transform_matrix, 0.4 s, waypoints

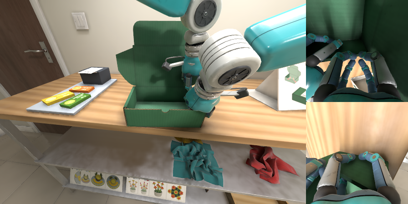R 477 -65 25, 53 -2 -85, -66 62 -43, 16, tips 0 -15 122, 15 0 122, 0 15 121, -15 0 121. L 529 -57 84, 27 -18 -95, 56 83 0, 15, tips 0 15 123, 10 0 120, 0 -14 123, -14 0 123. Base. Head 12 32. Camera 162 19 236, 83 18 -52, 21 -98 0
right matrix: -0.535 -0.656 0.533 0.477 -0.783 0.621 -0.023 -0.065 -0.316 -0.430 -0.846 0.025; gripper: 0.016; thumb: 0.000 -0.015 0.122; index: 0.015 0.000 0.122; middle: 0.000 0.015 0.121; ring: -0.015 0.000 0.121
left matrix: -0.785 0.557 0.271 0.529 0.526 0.831 -0.182 -0.057 -0.327 -0.001 -0.945 0.084; gripper: 0.015; thumb: 0.000 0.015 0.123; index: 0.010 0.000 0.120; middle: 0.000 -0.014 0.123; ring: -0.014 0.000 0.123
base: 0.000 0.000 0.000
head: 0.208 0.554

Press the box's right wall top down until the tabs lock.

right matrix: -0.528 -0.661 0.533 0.471 -0.787 0.617 -0.014 -0.064 -0.320 -0.427 -0.846 0.029; gripper: 0.025; thumb: 0.000 -0.020 0.122; index: 0.020 0.000 0.122; middle: 0.000 0.019 0.121; ring: -0.019 0.000 0.121
left matrix: -0.787 0.556 0.266 0.529 0.528 0.831 -0.174 -0.055 -0.318 0.004 -0.948 0.068; gripper: 0.016; index: 0.053 0.000 0.129; middle: 0.000 -0.015 0.123; ring: -0.015 0.000 0.123
